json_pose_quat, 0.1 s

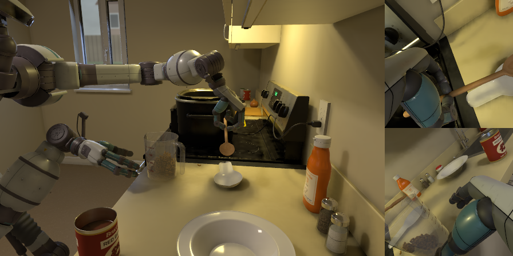R 498 45 65, 81 43 -39, 47 -89 0, 119, tips 21 -14 151, 30 129 154, 6 130 154. L 810 226 136, -22 3 -98, -97 -13 21, 0, tips 25 -44 134, 28 -68 135, 9 -55 79. Camera 820 -718 393, -14 96 -26, 99 15 0
{"right": {"position": [0.498, 0.045, 0.065], "rotation": [0.133, -0.809, -0.199, -0.536], "gripper": 0.119, "thumb": [0.021, -0.014, 0.151], "index": [0.030, 0.129, 0.154], "middle": [0.006, 0.130, 0.154]}, "left": {"position": [0.810, 0.226, 0.136], "rotation": [0.060, 0.747, -0.656, -0.093], "gripper": 0.000, "thumb": [0.025, -0.044, 0.134], "index": [0.028, -0.068, 0.135], "middle": [0.009, -0.055, 0.079]}}

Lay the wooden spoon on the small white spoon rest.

{"right": {"thumb": [0.022, -0.014, 0.152], "middle": [0.006, 0.131, 0.154]}, "left": {"position": [0.809, 0.224, 0.123], "rotation": [0.060, 0.747, -0.656, -0.090], "thumb": [0.028, -0.060, 0.127], "index": [0.031, -0.049, 0.121]}}
